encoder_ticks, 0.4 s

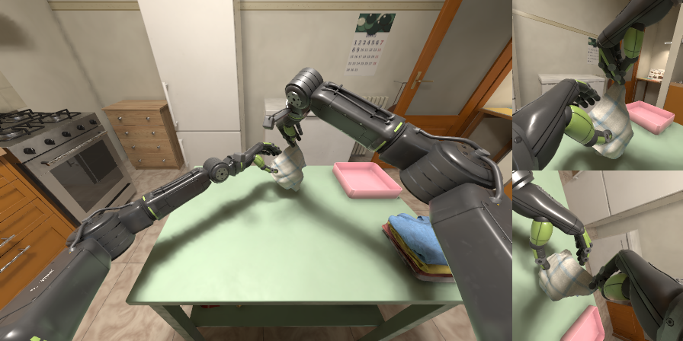R joints 100 19 -76 70 61 -85 10, 639 -111 1044, 15 -41 -90, 87 49 -8, 0, tips 11 56 119, 21 42 123, 3 61 125, -13 48 122, -27 50 109. L joints 67 25 -66 80 75 -15 35, 634 -58 976, 15 -84 -51, -84 16 -52, 60, tips 15 -9 124, 21 -84 125, 4 -84 125, -12 -85 122, -28 -87 109. Torso joints 324. Base. Camera 112 2 1308, 81 2 -58, 2 -100 0
3185,2261,1181,2848,2740,1083,2162,0,11,56,119,21,42,123,3,61,125,-13,48,122,-27,50,109,2813,2333,1296,2957,2905,1880,2449,60,15,-9,124,21,-84,125,4,-84,125,-12,-85,122,-28,-87,109,324,0,0,2048

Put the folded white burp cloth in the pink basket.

3186,2261,1181,2847,2741,1082,2162,0,20,80,103,18,25,113,5,50,120,-13,48,122,-27,50,109,2793,2423,1313,3060,2890,1867,2487,61,15,-9,124,21,-85,126,4,-85,126,-13,-85,122,-28,-87,109,323,0,0,2048
